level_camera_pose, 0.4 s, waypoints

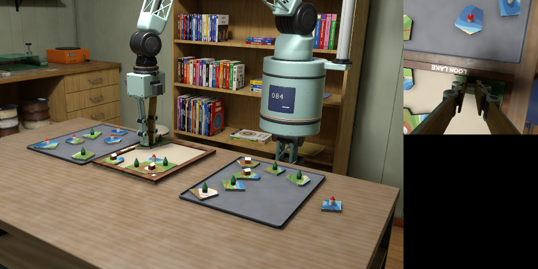R -190 452 1412, 0 100 0, 56 0 83, 23. Camera 1298, 1 29 96, 100 -2 0
R452613603500600500556500583023

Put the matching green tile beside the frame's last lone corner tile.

R452612603500600500556500583032
